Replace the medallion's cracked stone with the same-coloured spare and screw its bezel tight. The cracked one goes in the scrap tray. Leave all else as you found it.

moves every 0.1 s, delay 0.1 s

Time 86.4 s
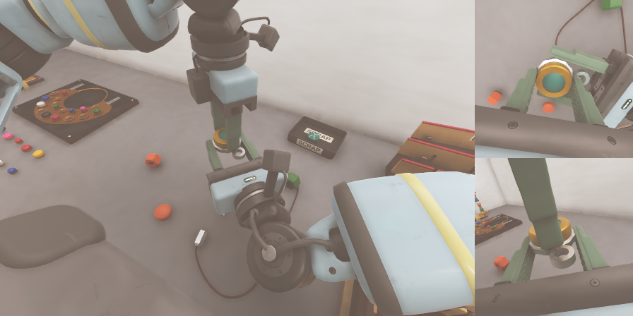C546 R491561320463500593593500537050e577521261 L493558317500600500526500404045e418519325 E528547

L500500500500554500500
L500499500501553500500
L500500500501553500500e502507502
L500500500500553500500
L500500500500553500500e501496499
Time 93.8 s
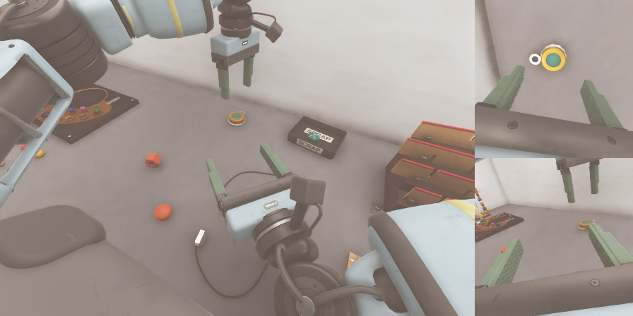C546 R497560309463501593593500537086e583519257 L498564370500600500435500424075e435522327 E528547

hold
hold
hold
hold
hold
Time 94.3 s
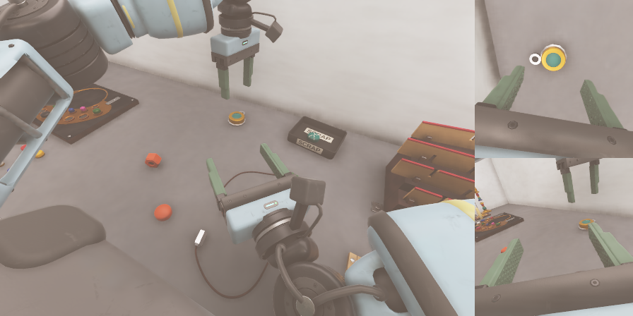C546 R497560309463501593593500537086e583519257 L498564370500600500435500424075e435522327 E528547

hold
hold
hold
hold
hold
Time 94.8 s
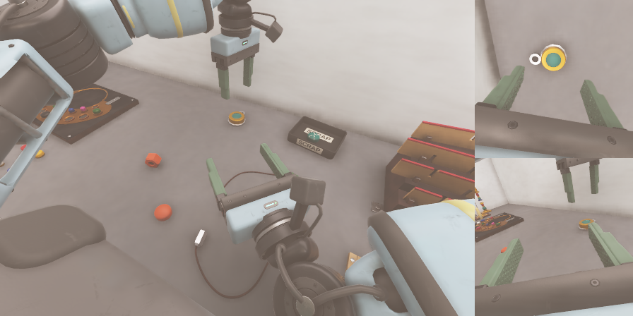C546 R497560309463501593593500537086e583519257 L498564370500600500435500424075e435522327 E528547

done
